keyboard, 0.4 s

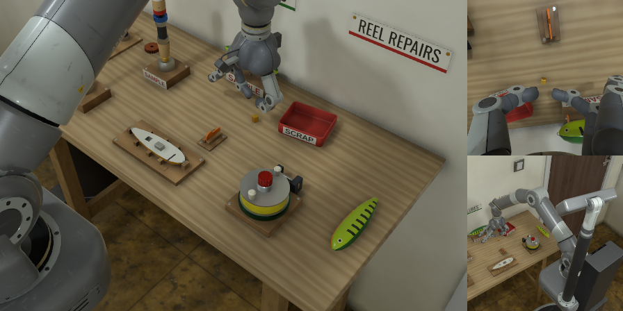R 41 770 930, 0 100 0, -59 0 80, 21, tips 0 -23 158, 30 119 162, 0 21 160, -30 125 157. Camera 830, 0 71 70, 100 1 0

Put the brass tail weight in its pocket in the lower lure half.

> d1 f10 s1
